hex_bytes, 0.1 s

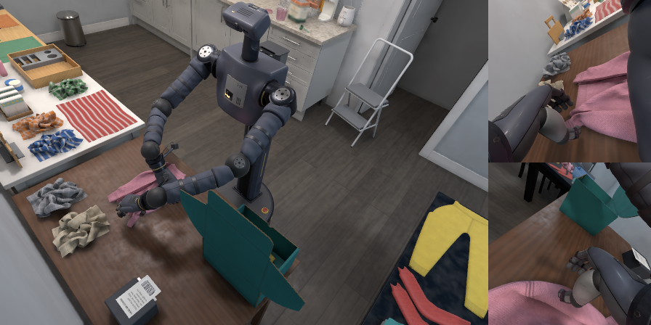R -191 1012 778, 2 100 3, 72 1 -70, 46, tips 15 16 124, 21 77 125, 4 77 125, -13 78 121, -28 80 109. L -333 1014 679, -12 99 9, 96 13 -25, 43, tips 15 -18 124, 21 -76 125, 4 -76 125, -13 -77 122, -28 -78 110. Base. Camera 1057, 8 71 70, 99 -11 0

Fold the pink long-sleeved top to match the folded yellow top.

7F77FF8668008008008508008008008008008008008008008008008008008008008078058618008008008BC800800800800800800800800800800800800800800800800800800
